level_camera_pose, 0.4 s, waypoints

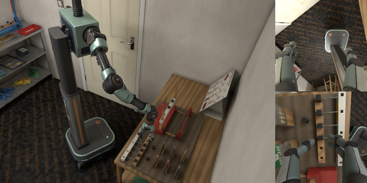R 113 1222 881, -13 97 -22, -89 -1 46, 34, tips 0 -26 146, 12 25 146, -12 25 146. L -349 1143 1739, -2 100 4, 50 4 -87, 126, tips 0 75 145, 12 -74 147, -12 -74 147. Base. Camera 1329, 3 66 75, 100 -5 0
R528806470487597478411499546034t500500500i500500500m500500500 L413786685498600504550504413126t500500500i500500500m500500500 B500500500

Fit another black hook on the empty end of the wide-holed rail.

R529819470488597478411499545034
